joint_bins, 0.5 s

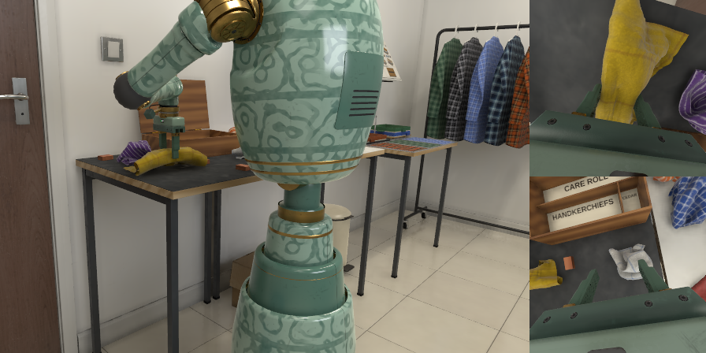R joints 67 66 -75 126 76 -88 -92, 464 -281 967, 46 1 -89, 1 -100 -1, 70. L joints 59 17 -67 83 92 -115 4, 485 78 858, 0 -1 -100, 100 -1 0, 55. Torso joints 359. Base. Camera -625 868 1094, 64 -73 -22, -75 -67 4

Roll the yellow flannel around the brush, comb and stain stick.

128 128 128 128 128 128 128 162 135 130 127 135 140 119 138 121 128 128 128 128
